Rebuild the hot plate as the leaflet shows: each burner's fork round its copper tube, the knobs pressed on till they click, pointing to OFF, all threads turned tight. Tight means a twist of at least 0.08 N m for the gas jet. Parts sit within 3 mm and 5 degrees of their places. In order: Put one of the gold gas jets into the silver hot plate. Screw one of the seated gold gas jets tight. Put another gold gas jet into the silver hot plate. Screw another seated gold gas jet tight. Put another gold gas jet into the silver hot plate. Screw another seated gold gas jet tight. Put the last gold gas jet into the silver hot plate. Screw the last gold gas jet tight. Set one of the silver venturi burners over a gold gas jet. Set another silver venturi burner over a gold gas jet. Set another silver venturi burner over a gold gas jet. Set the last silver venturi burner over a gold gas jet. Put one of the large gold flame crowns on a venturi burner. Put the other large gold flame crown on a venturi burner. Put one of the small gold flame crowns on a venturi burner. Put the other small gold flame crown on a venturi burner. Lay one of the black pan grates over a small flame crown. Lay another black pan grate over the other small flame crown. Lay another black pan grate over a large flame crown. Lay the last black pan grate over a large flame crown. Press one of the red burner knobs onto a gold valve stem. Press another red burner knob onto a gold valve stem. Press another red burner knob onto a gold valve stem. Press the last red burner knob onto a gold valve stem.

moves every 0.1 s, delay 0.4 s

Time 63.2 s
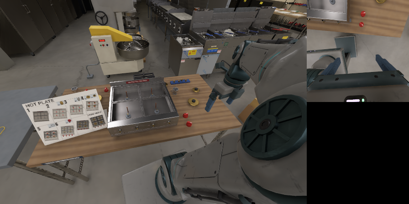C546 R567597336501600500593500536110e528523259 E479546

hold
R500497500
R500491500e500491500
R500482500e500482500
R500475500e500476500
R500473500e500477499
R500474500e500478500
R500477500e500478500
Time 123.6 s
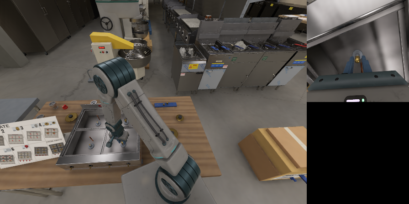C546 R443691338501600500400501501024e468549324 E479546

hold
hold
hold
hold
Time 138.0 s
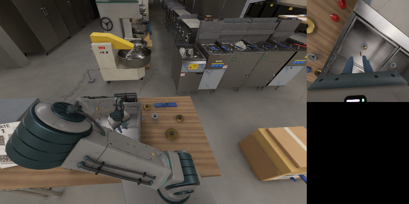C546 R454663351507600495431501427027e449549285 E479546

R541516552495475503500
R541516552495475504497
R540517552496476504500
R540518552497477505500
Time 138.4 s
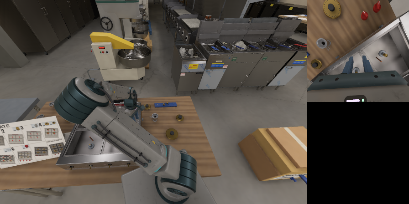C546 R471668372511599488463493407027e451555311 E479546

R539517552499478506500
R539517552500479507500
R539517552501479507500
R539518553503480507500
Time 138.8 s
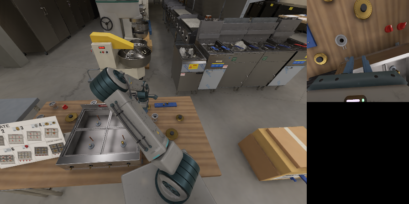C546 R487675392510598485496485401024e461563334 E479546

R539518553505481506500e539528536
R539518554506483505500
R538518554507484505500
R535520549508486504500
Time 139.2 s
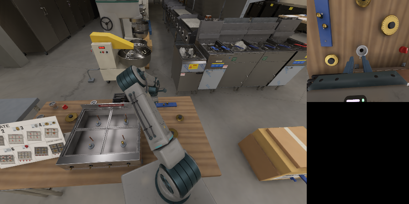C546 R503682413505599487527486405024e477573352 E479546

R529523540507489502500
R518520526505493501500
R507512513
hold
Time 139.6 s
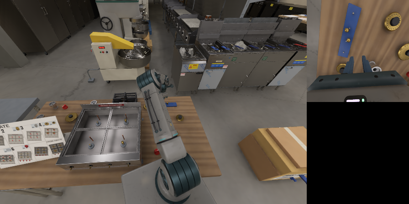C546 R519690434500600495548496412024e494586365 E479546

R497500500501500500500
hold
R499502500
R498512500
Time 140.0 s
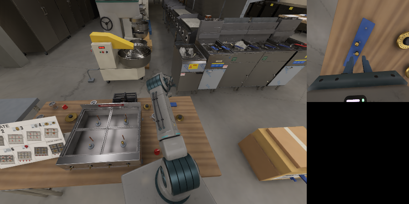C546 R524695441500600499554500416024e500593368 E479546

R496523500
R496529500501500499500
R498527501
R499519500
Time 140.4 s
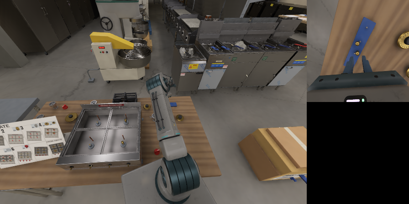C546 R523697441500600500554500416024e500593368 E479546

R500512500
R500505500
R500502500
hold
